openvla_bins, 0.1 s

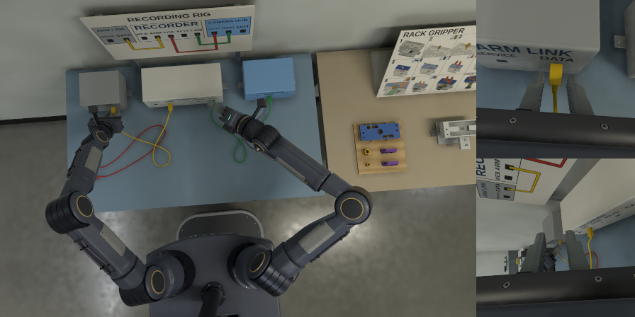R -79 -176 1156, -74 -53 42, 45 9 89, 25. L -480 -172 1353, -3 -55 84, 100 -6 0, 29. Base. Camera 1378, 0 -11 -99

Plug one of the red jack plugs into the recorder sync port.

128 128 128 128 128 128 57 128 133 121 128 128 128 67 128 128 128
